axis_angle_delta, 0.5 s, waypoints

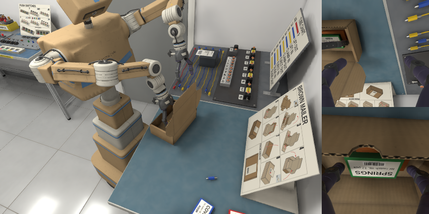R 495 12 880, 44 0 -90, 0 100 0, 104, tips 0 -60 146, 0 61 147. L 445 199 1020, 30 -14 -94, 4 99 -13, 97, tips 0 57 146, 0 -56 147. Base. Camera 895 -563 1643, -47 55 -69, 81 59 -8

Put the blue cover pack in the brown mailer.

right position: -0.2 -1.0 6.2; rotation: -0.51 0.86 0.04 0.3; gripper: 10.1; thumb: 0.0 0.0 0.0; index: 0.0 -0.3 0.0
left position: 0.0 0.0 0.0; rotation: 0.96 -0.25 -0.09 0.1; gripper: 9.7; thumb: 0.0 0.0 0.0; index: 0.0 0.0 0.0
